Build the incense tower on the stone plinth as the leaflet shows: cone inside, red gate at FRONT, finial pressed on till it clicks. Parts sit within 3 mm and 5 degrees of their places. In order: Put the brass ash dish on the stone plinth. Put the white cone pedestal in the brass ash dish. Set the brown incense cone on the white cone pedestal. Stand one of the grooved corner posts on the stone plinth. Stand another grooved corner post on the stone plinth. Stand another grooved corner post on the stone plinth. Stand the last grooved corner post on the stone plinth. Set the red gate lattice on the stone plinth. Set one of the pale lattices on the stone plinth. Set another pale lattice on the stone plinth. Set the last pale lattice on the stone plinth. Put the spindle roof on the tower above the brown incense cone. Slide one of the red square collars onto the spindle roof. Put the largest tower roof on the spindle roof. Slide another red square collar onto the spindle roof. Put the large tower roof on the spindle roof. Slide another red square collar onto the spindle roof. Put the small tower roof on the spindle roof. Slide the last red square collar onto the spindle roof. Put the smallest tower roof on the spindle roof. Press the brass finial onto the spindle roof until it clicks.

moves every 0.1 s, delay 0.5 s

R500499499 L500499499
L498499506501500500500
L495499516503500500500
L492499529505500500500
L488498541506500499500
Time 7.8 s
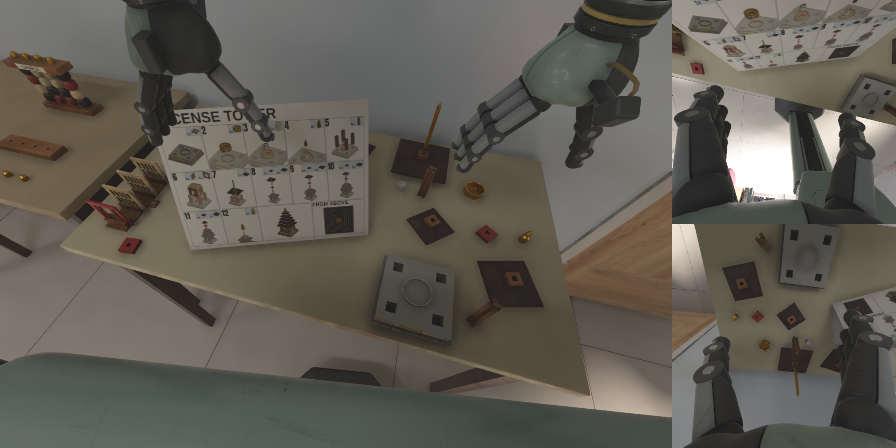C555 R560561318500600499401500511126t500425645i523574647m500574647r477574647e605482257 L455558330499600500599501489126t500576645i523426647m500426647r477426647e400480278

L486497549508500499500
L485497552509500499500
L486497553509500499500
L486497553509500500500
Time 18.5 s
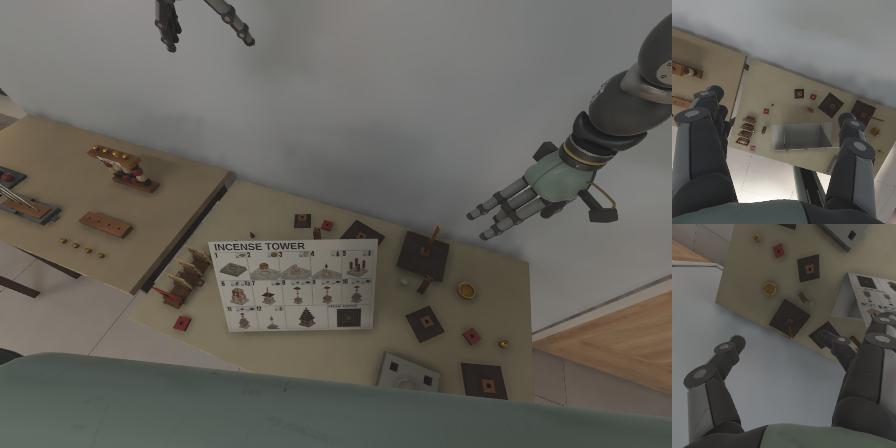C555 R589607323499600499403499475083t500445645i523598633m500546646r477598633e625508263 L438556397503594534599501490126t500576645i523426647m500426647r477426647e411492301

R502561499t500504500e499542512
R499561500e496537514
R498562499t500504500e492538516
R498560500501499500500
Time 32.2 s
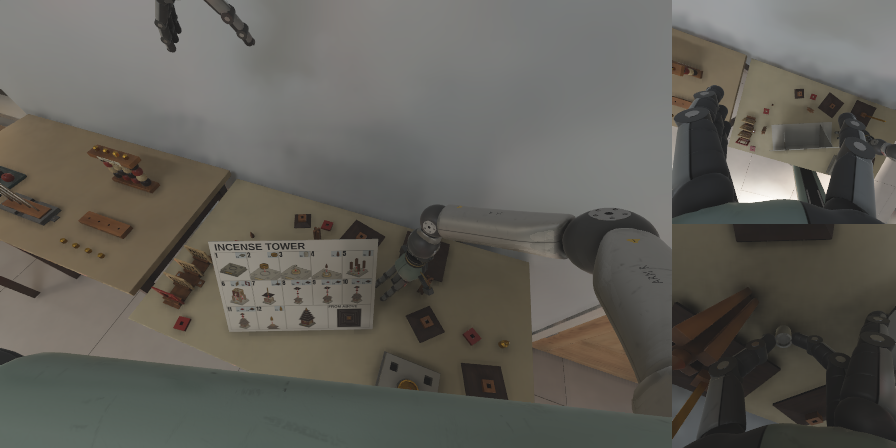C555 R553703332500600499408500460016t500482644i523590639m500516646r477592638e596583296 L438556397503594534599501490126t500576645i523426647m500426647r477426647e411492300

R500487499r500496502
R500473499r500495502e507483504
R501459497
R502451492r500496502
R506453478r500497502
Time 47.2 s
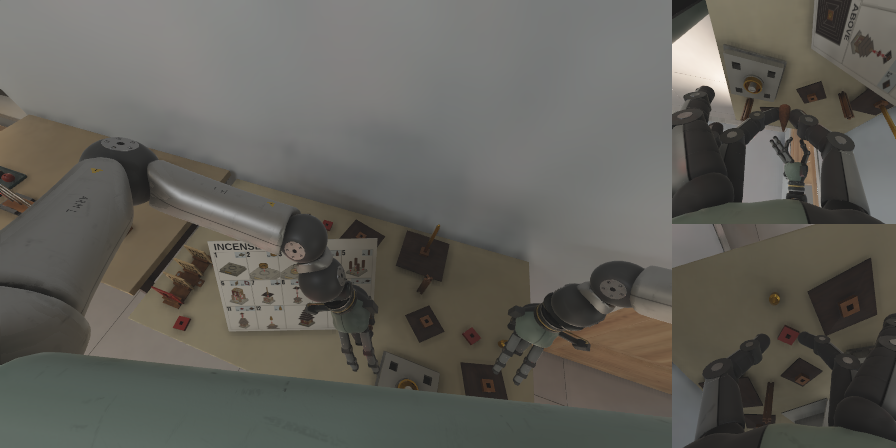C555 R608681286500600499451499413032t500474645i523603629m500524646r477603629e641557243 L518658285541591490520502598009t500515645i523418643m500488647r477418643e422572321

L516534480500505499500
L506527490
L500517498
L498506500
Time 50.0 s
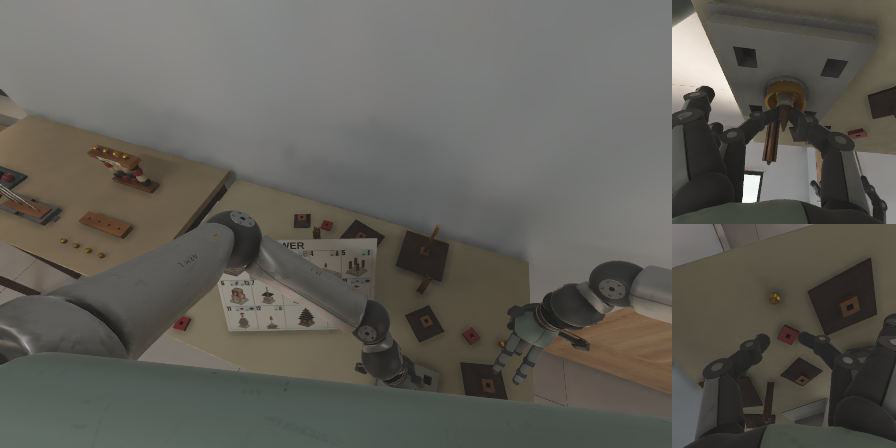C555 R608681286500600499451499413032t500474645i523603629m500524646r477603629e641557244 L541692259538591483535503594009t500515645i523418643m500488647r477418643e453598309

Lt500501500m500499500
Lt500501500m500499500
Lt500505500i500499499m500495500r500499499
Lt500507500i500490494m500493500r500490494
Lt500505500i500485491r500488493
Li500485491r500484490
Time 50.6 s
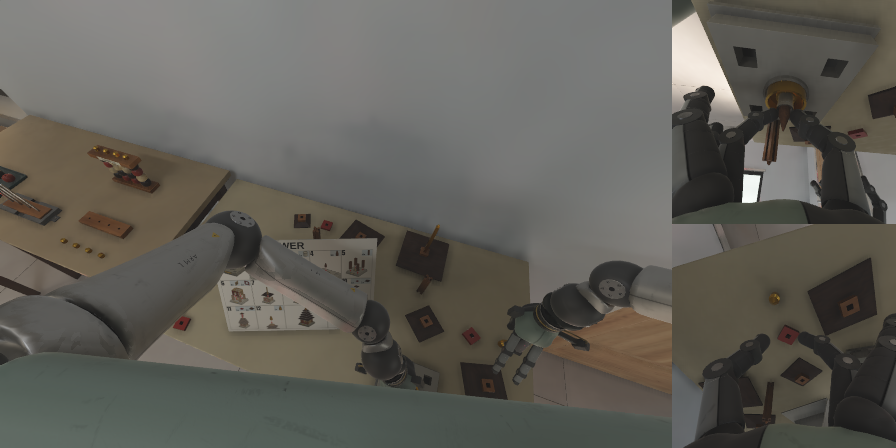C555 R608681286500600499451499413032t500474645i523603629m500524646r477603629e641557244 L541692259538591483535503594012t500516645i523418643m500486647r477418643e453598309

Lr500488492
Li500493494r500492494
Li500495496r500496496
Lr500498498
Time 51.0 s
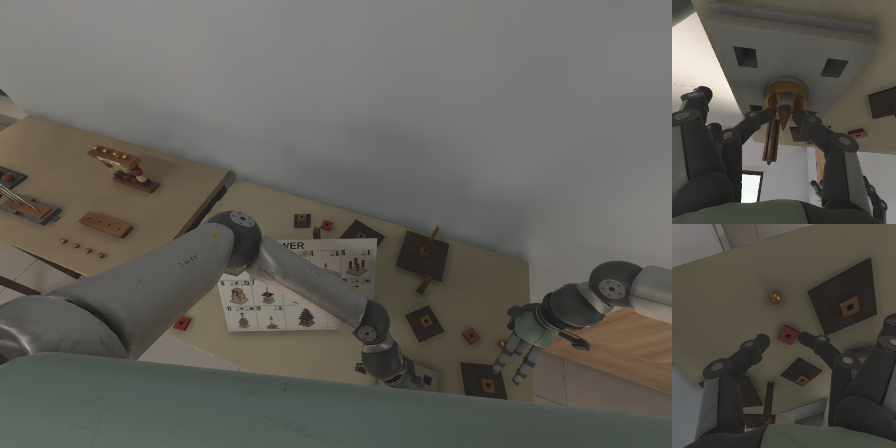C555 R608681286500600499451499413032t500474645i523603629m500524646r477603629e641557244 L541692259538591483535503594021t500520645i523414640m500482647r477414640e453598309

hold
hold
R489497508500501500500t500498500m500502500 L499489499
R478495518500502500500 L498479500
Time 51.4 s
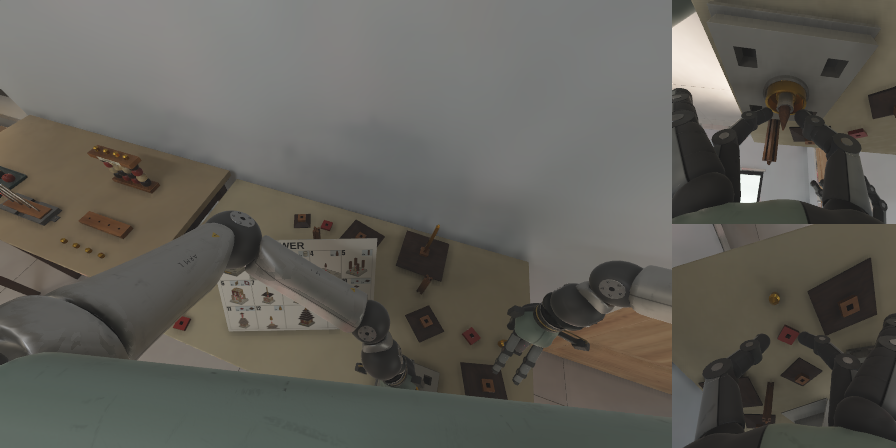C555 R608681286500600499451499413032t500474645i523603629m500524646r477603629e641557244 L541692259538591483535503594025t500522645i523401632m500479647r477400631e453598309

R467492529500504500500 L496473501e502484510
R459490537500505500500 L491472502501500502500e501483511
R454489541500505500500t500499500 L473481510503500506500e493483512
R454489541500506500500 L453494518504500509500e483481513
R453488541500506500500 L443500522505500511500e478482512
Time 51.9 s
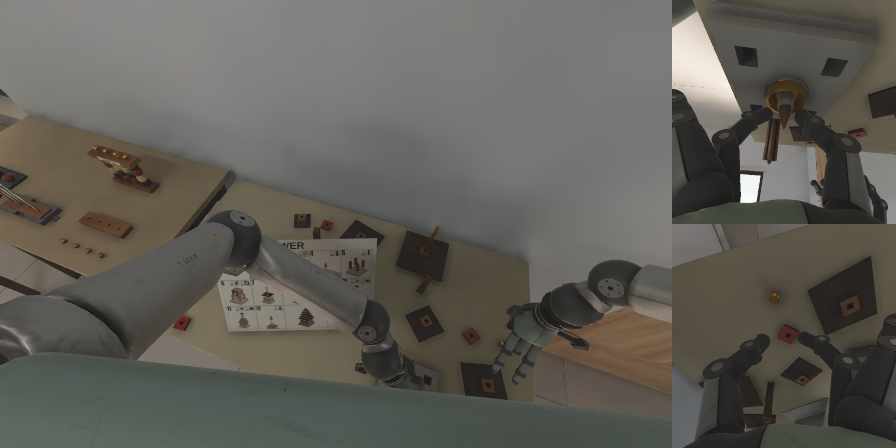C555 R607681288500600499450499413033t500474645i523603629m500524646r477603629e640558246 L541690259538591483535503594025t500522645i523397629m500479647r477398629e453597310

R454489540500506499500 L441501522505501512500e478483510
R456492539500506500500 L440502522505501513500e478483509
R462497534500505500500 L442502522505500513500e479483508
R477509519 L444502521505500512500e480484506
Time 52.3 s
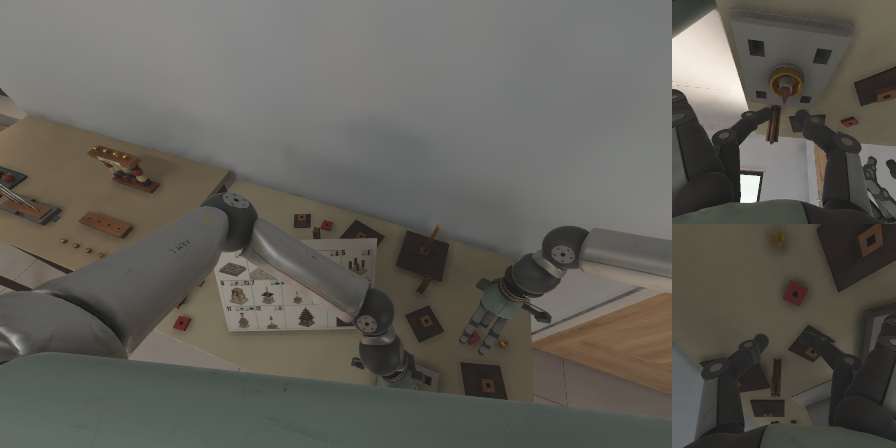C555 R590678303499600499445499417036t500472645i523603629m500526647r477603629e633560264 L535680261535593485535502594025t500522645i523397629m500479647r477398629e451591314

R491517506 L447502520505500511500
R500513499 L460501515504500509500
L473500509503500506500
L486500504
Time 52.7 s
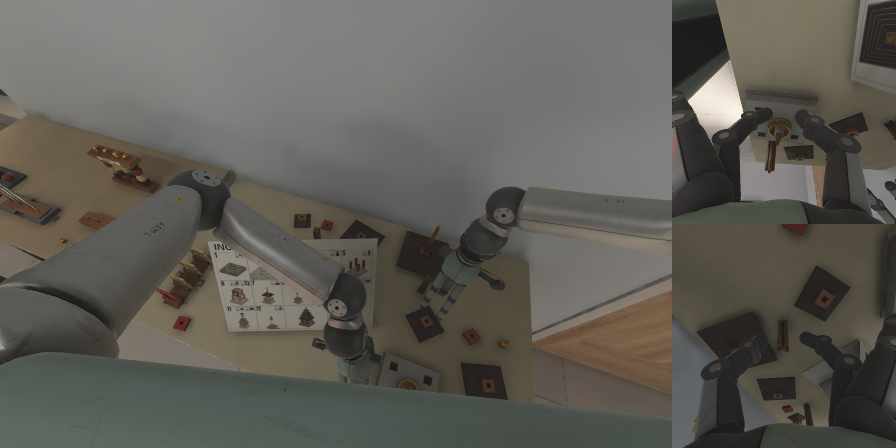C555 R572674321500600499437499422036t500472645i523603629m500526647r477603629e621561284 L510680272518598492535501594025t500522645i523397629m500479647r477398629e441583319

L495500501500500502500
L499500500500500501500
hold
R499501499t500502500m500498500
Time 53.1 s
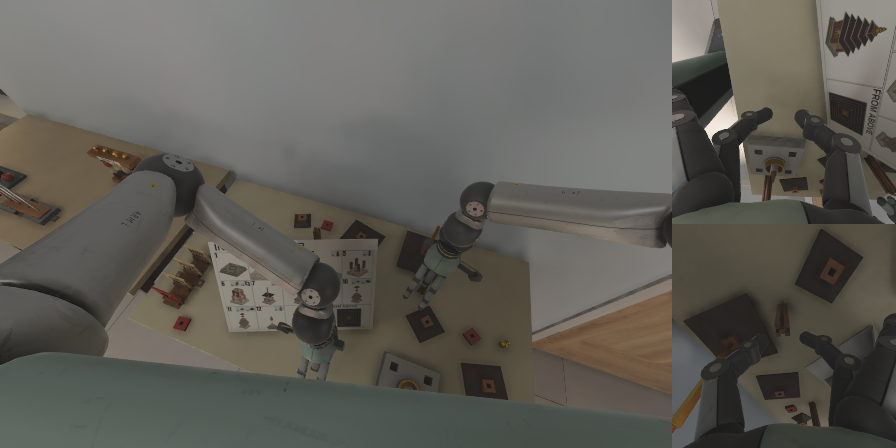C555 R566679326500600499435499424036t500472645i523603629m500526647r477603629e614565289 L489681281503600499535500594025t500522645i523397629m500479647r477398629e433577321

R499509499t500506500m500495500
R500518499t500509500m500492500
R499524499t500511500m500489500
R499526499t500511500m500489500
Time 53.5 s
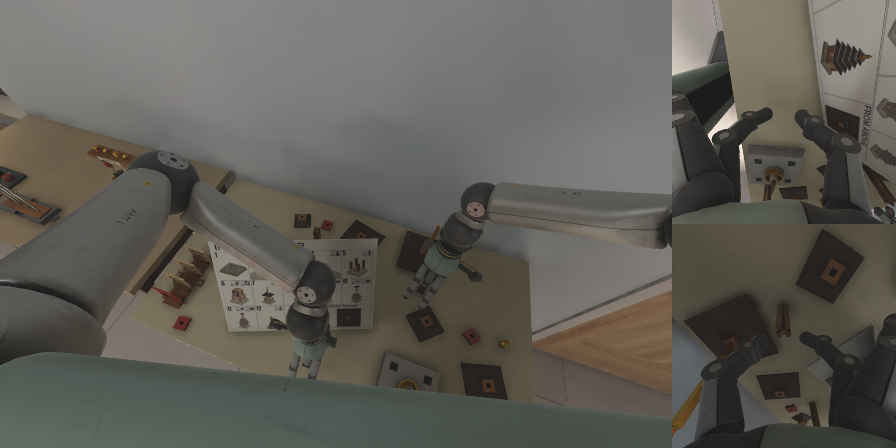C555 R566679327500600499435499424036t500472645i523603629m500526647r477603629e614565289 L485681282500600500535500594025t500522645i523397629m500479647r477398629e432576321

R499523499t500506498i500498502m500492497r500499501
R500518499t500512495i500494505m500482492r500494505
R499510499t500519491m500472485
Rt500520491i500494505m500471485r500494505
